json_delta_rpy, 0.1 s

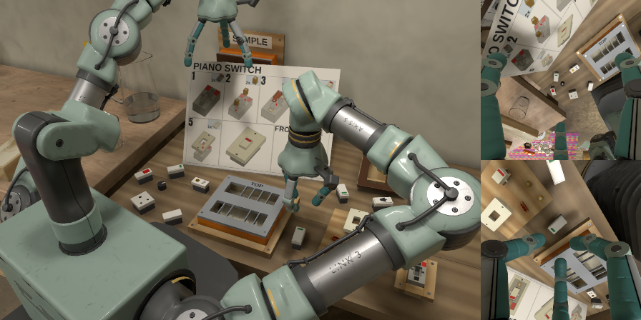R 406 -149 143, 0 0 -100, -56 83 0, 34, tips 0 -32 145, 19 11 143, -19 11 143. L 550 168 341, 0 0 -100, 0 -100 0, 142, tips 0 82 147, 71 -41 147, -71 -41 147. Base. Camera -144 -448 707, 62 51 -59, 61 -79 -4

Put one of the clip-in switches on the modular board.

{"right": {"position": {"x": 0.3, "y": -0.1, "z": -11.6}, "rotation": {"roll": 0.0, "pitch": 0.0, "yaw": 2.3}, "grip": 0.28, "thumb": {"thumb_x": 0.0, "thumb_y": -13.0, "thumb_z": 3.8}, "index": {"index_x": 19.2, "index_y": 11.0, "index_z": 6.9}, "middle": {"middle_x": -19.2, "middle_y": 11.0, "middle_z": 6.9}}}
